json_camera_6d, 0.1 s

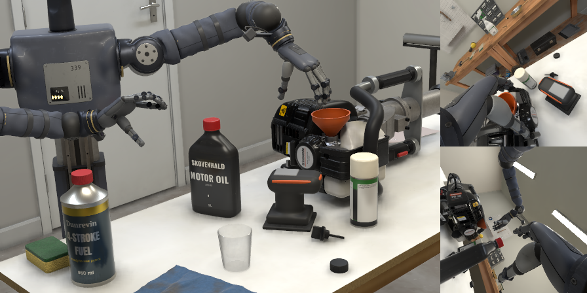R -177 -59 1885, 83 41 -39, 48 -87 11, 96, tips 15 -10 124, 21 102 126, 4 104 125, -12 104 122, -28 102 104. L 201 -121 1828, 7 95 31, -78 -15 61, 96, tips 15 13 123, 21 -105 124, 4 -107 125, -13 -107 121, -28 -101 104. Camera 740, -5 -95 -30
{"right": {"position": [-0.177, -0.059, 1.885], "rotation": [0.289, 0.279, 0.916, 0.485, -0.867, 0.111], "gripper": 0.096, "thumb": [0.015, -0.010, 0.124], "index": [0.021, 0.102, 0.126], "middle": [0.004, 0.104, 0.125], "ring": [-0.012, 0.104, 0.122], "little": [-0.028, 0.102, 0.104]}, "left": {"position": [0.201, -0.121, 1.828], "rotation": [-0.626, 0.281, -0.728, -0.777, -0.146, 0.612], "gripper": 0.096, "thumb": [0.015, 0.013, 0.123], "index": [0.021, -0.105, 0.124], "middle": [0.004, -0.107, 0.125], "ring": [-0.013, -0.107, 0.121], "little": [-0.028, -0.101, 0.104]}}

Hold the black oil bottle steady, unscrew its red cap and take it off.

{"right": {"position": [-0.176, -0.057, 1.893], "rotation": [0.257, 0.354, 0.899, 0.497, -0.847, 0.192], "gripper": 0.096, "thumb": [0.015, -0.009, 0.124], "index": [0.021, 0.104, 0.126], "middle": [0.004, 0.104, 0.126], "ring": [-0.013, 0.104, 0.122], "little": [-0.028, 0.103, 0.103]}, "left": {"position": [0.177, -0.116, 1.817], "rotation": [-0.740, 0.246, -0.626, -0.670, -0.189, 0.718], "gripper": 0.096, "thumb": [0.015, 0.013, 0.123], "index": [0.021, -0.105, 0.124], "middle": [0.004, -0.107, 0.125], "ring": [-0.013, -0.107, 0.121], "little": [-0.029, -0.104, 0.102]}}
